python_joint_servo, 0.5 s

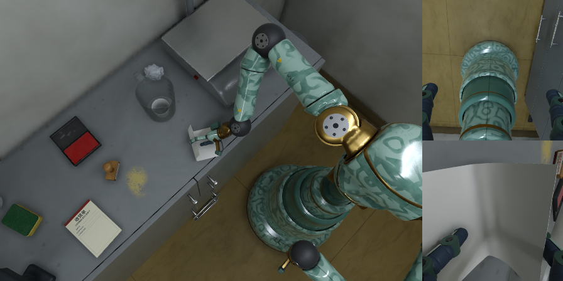R joints 60 105 -106 129 -6 -50 115, 266 -435 31, 62 -44 -65, 53 -37 76, 41, tips 0 -26 97, 0 26 97. L joints 70 23 -87 114 -113 93 0, 303 -5 26, 0 0 -100, 0 -100 0, 83, tips 0 50 96, 0 -49 97. Torso joints 395. Camera 447 -188 1015, -21 -22 -95, -72 69 0
right.servo_j([1.055, 1.838, -1.845, 2.252, -0.096, -0.874, 2.010])
right.gripper.move(0.041)
right.move_thumb(0.000, -0.026, 0.097)
right.move_index(0.000, 0.026, 0.097)
left.servo_j([1.219, 0.393, -1.510, 1.988, -1.967, 1.632, 0.000])
left.gripper.move(0.083)
left.move_thumb(0.000, 0.050, 0.096)
left.move_index(0.000, -0.049, 0.097)
torso.move(0.395)

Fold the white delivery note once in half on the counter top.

right.servo_j([1.024, 1.865, -1.755, 2.255, 0.116, -0.808, 1.861])
right.gripper.move(0.057)
right.move_thumb(0.000, -0.037, 0.096)
right.move_index(0.000, 0.037, 0.097)
